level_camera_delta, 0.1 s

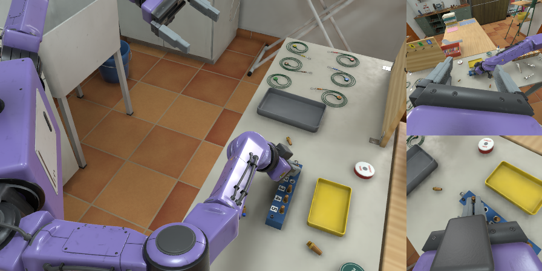R 245 735 590, 67 67 31, 42 0 -91, 8. L -4 394 694, 80 32 -51, -60 32 -73, 94. Camera 786, 1 72 69, 100 -1 0

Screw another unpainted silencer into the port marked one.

R501502502500520501498 L501501500500500500500
